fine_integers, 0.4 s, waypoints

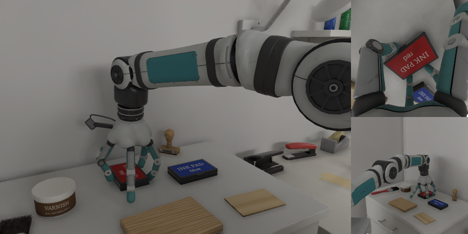R 416 704 882, 9 10 -99, 70 -71 -1, 82, tips 0 -49 147, 111 -36 131, 28 40 147, -29 40 147, -110 -36 132. Camera -162 411 1202, 92 28 -27, 29 -96 0
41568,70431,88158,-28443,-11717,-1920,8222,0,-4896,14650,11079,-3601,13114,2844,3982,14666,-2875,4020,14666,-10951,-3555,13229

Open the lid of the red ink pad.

41569,70364,88403,-27699,-11309,-1277,6532,0,-3838,14440,10008,-3255,14007,2399,3153,14458,-2419,3199,14453,-10137,-3276,13819
